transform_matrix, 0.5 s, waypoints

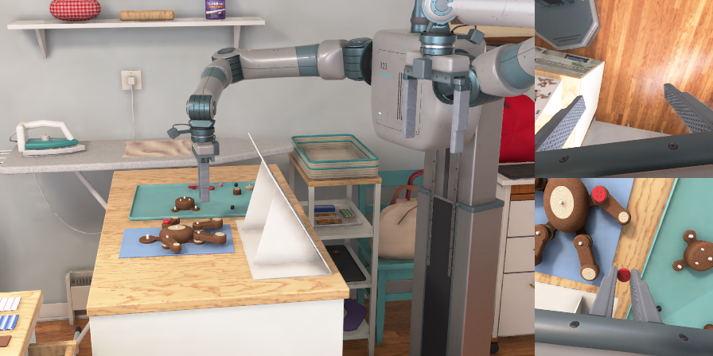R 554 -320 85, 0 0 -100, -27 -96 0, 21. L 407 455 398, 0 0 -100, 0 100 0, 128. Base. Camera 1360 1517 736, -46 -84 -29, -87 48 -1
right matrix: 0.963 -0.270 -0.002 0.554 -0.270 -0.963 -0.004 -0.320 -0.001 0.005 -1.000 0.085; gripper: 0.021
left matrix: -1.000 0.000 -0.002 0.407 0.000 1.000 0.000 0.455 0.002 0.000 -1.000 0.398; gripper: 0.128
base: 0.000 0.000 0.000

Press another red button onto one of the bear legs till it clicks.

right matrix: 0.965 -0.262 0.001 0.607 -0.262 -0.965 0.001 -0.248 0.001 -0.001 -1.000 0.065; gripper: 0.000
left matrix: -1.000 0.000 -0.003 0.407 0.000 1.000 -0.002 0.456 0.003 -0.002 -1.000 0.398
